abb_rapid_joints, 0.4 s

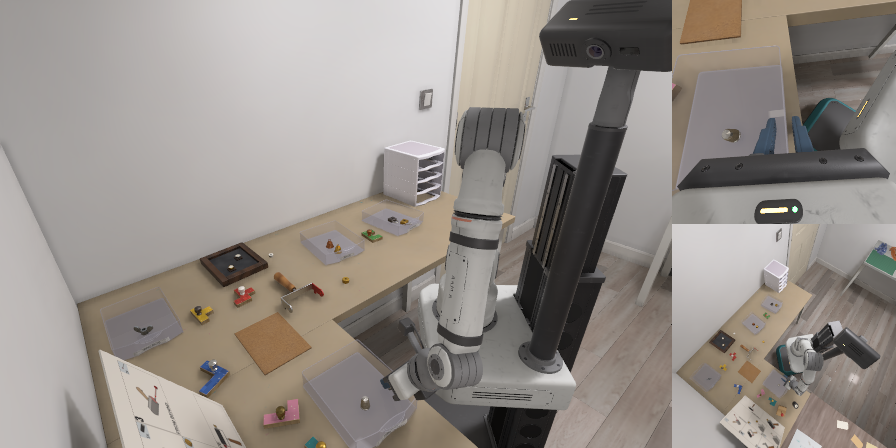R joints -73 23 136 -43 53 -22, 261 236 822, 42 -48 -77, -75 -66 0, 22. Torso joints 403. Base. Camera 299 794 1489, 10 -88 -46, -99 -10 -4
MoveAbsJ [-72.8,23.3,135.8,-42.9,53.4,-22.5], vmax, fine, tool0;
g_MoveTo 22.5;
Set_torso [403.3];
Set_base [0.0,0.0,0.0];

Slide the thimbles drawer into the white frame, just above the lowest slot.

MoveAbsJ [-72.7,23.4,135.7,-42.5,53.6,-22.4], vmax, fine, tool0;
g_MoveTo 0.5;
